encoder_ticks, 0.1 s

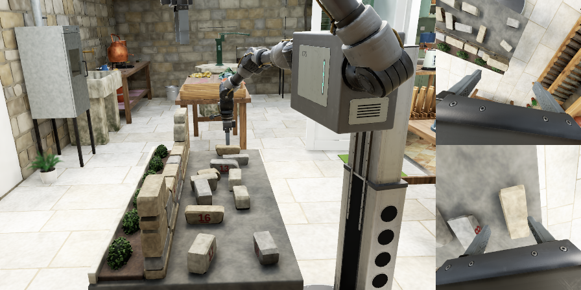R joints 63 81 -121 57 -36 24 -90, 242 -791 90, 0 0 -100, -20 -98 0, 79. L joints 146 -5 -142 61 -85 73 130, 544 140 671, 0 0 -100, 0 100 0, 110. Torso joints 816. Base. Camera 629 1060 702, -17 -93 -32, -98 19 -3
2762,2975,675,2691,1639,2324,1025,79,3709,1996,431,2746,1083,2879,3528,110,816,0,0,2048

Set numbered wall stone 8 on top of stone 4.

2714,2952,670,2631,1683,2367,1052,79,3709,1998,433,2747,1082,2877,3529,110,816,0,0,2048
